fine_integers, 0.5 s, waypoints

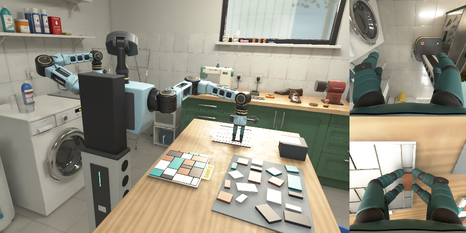R 267 -583 35, -10 0 -99, -99 -3 10, 14, tips 18 -15 130, 19 16 130, -19 16 130, -19 -16 130. L 300 350 200, -1 1 -100, 0 -100 -1, 112, tips 19 66 131, 19 -66 131, -19 -66 131, -19 66 131. Base. Camera -866 -650 522, 88 34 -32, 37 -93 3
26684,-58287,3543,21974,-21419,-1138,1441,1838,-1494,12980,1857,1567,13035,-1857,1575,13035,-1857,-1598,13026,30006,34956,20035,-31328,-46,167,11170,1856,6610,13105,1857,-6606,13105,-1857,-6606,13105,-1857,6613,13102,0,0,0

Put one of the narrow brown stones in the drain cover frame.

26669,-58365,2500,21902,-21497,-1120,1908,1845,-1841,13009,1857,1916,13067,-1857,1919,13065,-1857,-1940,13055,29989,34951,20105,-31352,-74,89,11170,1855,6610,13105,1857,-6606,13105,-1857,-6606,13105,-1857,6613,13102,-1,5,2
